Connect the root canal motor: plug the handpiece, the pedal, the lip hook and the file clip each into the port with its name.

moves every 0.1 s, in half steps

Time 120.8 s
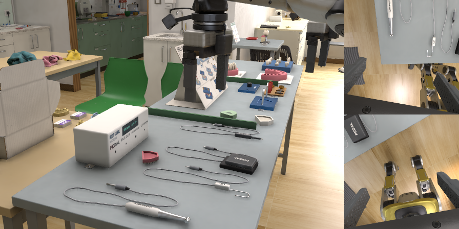C518 R601551502500600500559500581110e638508562 L517550428500600500559500580110e564503374

hold
B501500495
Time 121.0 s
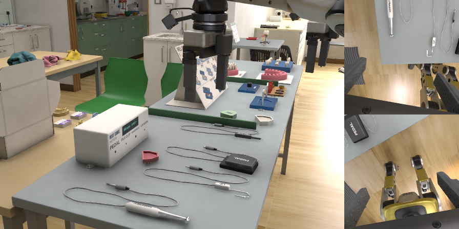C518 R601551502500600500559500581110e638508562 L517550428500600500559500580110e564503374

B502500482
L499500502 B503500465
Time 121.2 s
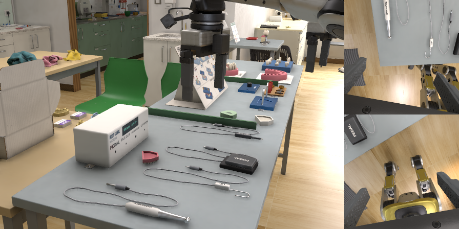C518 R602551503500600500562500578110e640508563 L515550433500600500562500578110e562503376

B505500450
R501500503 L500500504 B506500439
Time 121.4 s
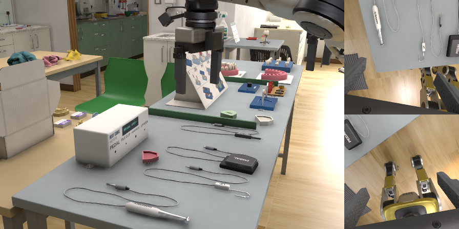C518 R606551508500600500568500573110e647508564 L513550445500600500568500573110e555503384

B507499434
B506499434
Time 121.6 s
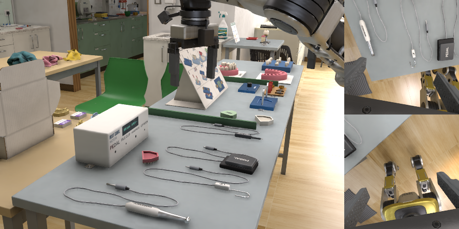C518 R609551513500600500574500568110e657508565 L512550457500600500574500567110e547503395

B506500440
B505500451
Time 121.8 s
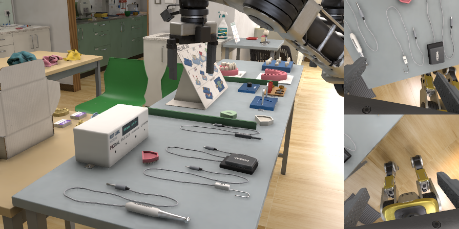C518 R615551519500600500581500559110e666508565 L512550475500600500581500559110e541503406

L499500497 B503500466
B501500483
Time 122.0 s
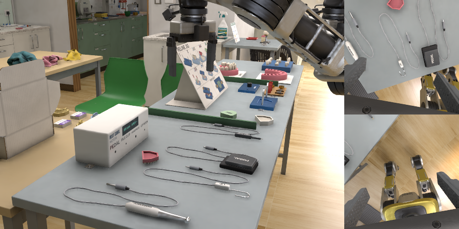C518 R617551521500600500583500555110e672508565 L512550481500600500584500555110e538503413

hold
R499500497 L500500496
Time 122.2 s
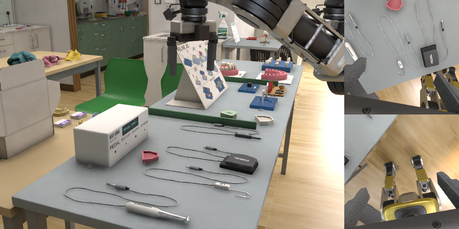C518 R617551520500600500583500555110e673508565 L512550481500600500584500555110e537503414

R498500499
hold
